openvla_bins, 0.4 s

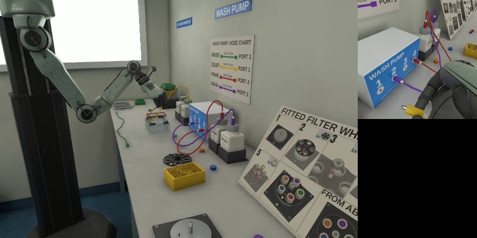R -77 -69 1335, 35 75 56, 53 34 -78, 1, tips 22 41 128, 24 68 131, 8 54 76, -13 52 67. Base. Camera 458, -1 -96 -29

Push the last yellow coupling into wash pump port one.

166 166 128 119 158 169 0 128 128 128 128 128 128 128 128 128 128 128 128 128 128 128
